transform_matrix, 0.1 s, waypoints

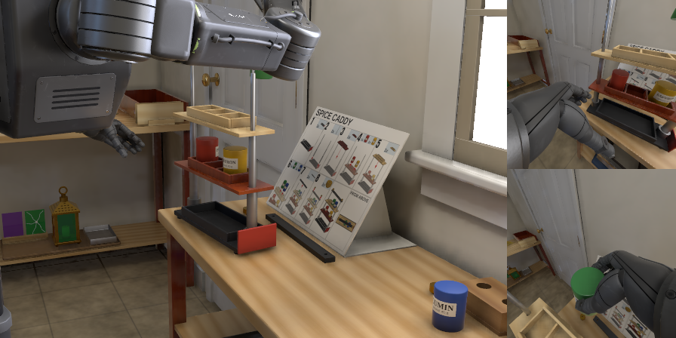R 636 189 423, -9 70 -71, 99 12 0, 48, tips 12 8 104, 18 68 106, 3 69 105, -11 65 102, -23 64 92. L 370 333 210, 45 -55 -71, -77 -64 1, 81, tips 13 11 103, 18 -89 104, 3 -90 105, -10 -91 102, -23 -86 87. Base. Camera -316 -956 526, 61 75 -24, 78 -63 1
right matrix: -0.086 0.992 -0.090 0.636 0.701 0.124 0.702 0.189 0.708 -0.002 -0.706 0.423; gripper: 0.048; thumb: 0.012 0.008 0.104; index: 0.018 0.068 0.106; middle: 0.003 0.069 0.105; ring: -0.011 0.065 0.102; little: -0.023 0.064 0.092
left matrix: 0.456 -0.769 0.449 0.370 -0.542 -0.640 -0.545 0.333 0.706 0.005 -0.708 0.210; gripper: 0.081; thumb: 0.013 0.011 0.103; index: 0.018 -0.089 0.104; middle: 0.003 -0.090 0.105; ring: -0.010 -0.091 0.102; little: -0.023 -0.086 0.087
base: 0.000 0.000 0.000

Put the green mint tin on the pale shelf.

right matrix: 0.026 0.999 0.020 0.587 0.707 -0.032 0.706 0.222 0.706 -0.004 -0.708 0.409; gripper: 0.033; thumb: 0.012 0.026 0.103; index: 0.017 0.062 0.104; middle: 0.003 0.062 0.105; ring: -0.010 0.064 0.102
left middle: 0.003 -0.089 0.105; ring: -0.010 -0.090 0.102; little: -0.024 -0.088 0.086
base: 0.000 -0.001 0.000
